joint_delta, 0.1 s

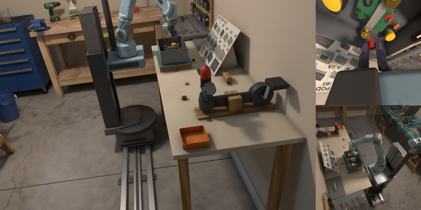R joints 27 17 -12 116 4 55 68, 416 -227 1006, 13 13 -98, -72 69 0, 14. Torso joints 500. Base. Camera 219 -1947 1539, 1 85 -52, 99 -8 -11

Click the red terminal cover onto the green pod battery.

R514479521565498472403486 B500500500
